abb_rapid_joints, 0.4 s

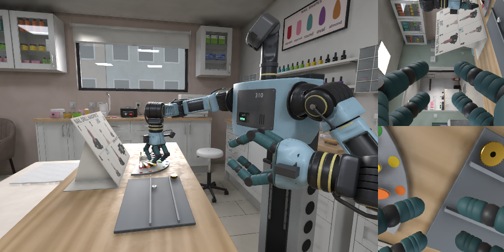R joints 70 55 -75 112 79 -94 -46, 437 -213 69, 0 -1 -100, -20 98 -1, 25, tips 19 -21 109, 19 21 109, -19 21 109, -19 -21 109. L joints -14 35 33 116 127 -81 -64, 392 263 228, 34 -94 0, 0 0 -100, 24, tips 19 20 131, 19 -20 131, -19 -20 131, -19 20 131. Torso joints 695. Base. Camera 658 582 336, -42 -90 -13, -91 42 1
T_ROB_R: MoveAbsJ [70.2,55.0,-75.1,112.4,78.7,-93.6,-45.6], vmax, fine, tool0;
T_ROB_R: g_MoveTo 25.3;
T_ROB_R: Set_thumb [18.6,-20.7,108.7];
T_ROB_R: Set_index [18.6,20.8,108.7];
T_ROB_R: Set_middle [-18.6,20.8,108.8];
T_ROB_R: Set_ring [-18.6,-20.6,108.6];
T_ROB_L: MoveAbsJ [-14.3,34.6,32.7,115.9,127.1,-80.9,-64.5], vmax, fine, tool0;
T_ROB_L: g_MoveTo 23.8;
T_ROB_L: Set_thumb [18.6,20.3,131.0];
T_ROB_L: Set_index [18.6,-19.8,131.0];
T_ROB_L: Set_middle [-18.6,-19.7,131.1];
T_ROB_L: Set_ring [-18.6,19.5,130.8];
Set_torso [695.2];
Set_base [0.0,0.0,0.0];

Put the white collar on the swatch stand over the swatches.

T_ROB_R: MoveAbsJ [67.5,37.1,-78.4,106.2,72.4,-93.0,-11.6], vmax, fine, tool0;
T_ROB_R: g_MoveTo 25.2;
T_ROB_R: Set_thumb [18.6,-20.3,108.6];
T_ROB_R: Set_index [18.6,20.3,108.6];
T_ROB_R: Set_middle [-18.6,20.3,108.7];
T_ROB_R: Set_ring [-18.6,-20.2,108.5];
T_ROB_L: MoveAbsJ [-14.3,34.5,32.8,116.0,127.2,-80.9,-64.4], vmax, fine, tool0;
T_ROB_L: g_MoveTo 24.3;
T_ROB_L: Set_thumb [18.6,20.3,130.9];
T_ROB_L: Set_index [18.6,-19.7,131.0];
T_ROB_L: Set_middle [-18.6,-19.3,131.1];
T_ROB_L: Set_ring [-18.6,19.5,130.7];
Set_base [0.1,0.1,0.0];
